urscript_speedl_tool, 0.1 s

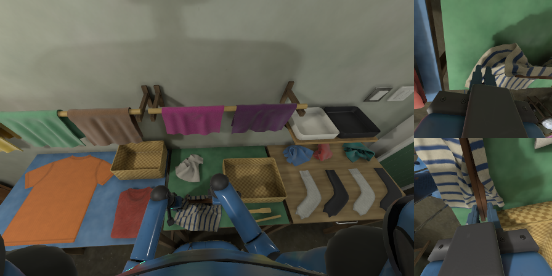R 49 832 255, 0 100 0, 1 0 100, 21. L -144 870 224, 20 98 1, 98 -20 5, 10. Base. Head -3 52. Camera 1684, 0 78 62, 100 0 0

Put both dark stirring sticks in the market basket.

speedl(in_tool([0.000, 0.000, 0.000, 0.00, 0.00, 0.00]), a=5) # right
rq_move(211) # right
speedl(in_tool([-0.002, 0.010, 0.011, 0.00, 0.00, 0.00]), a=5) # left
rq_move(236) # left
set_base([0.000, 0.000, 0.00])
set_head([0.00, 0.00])
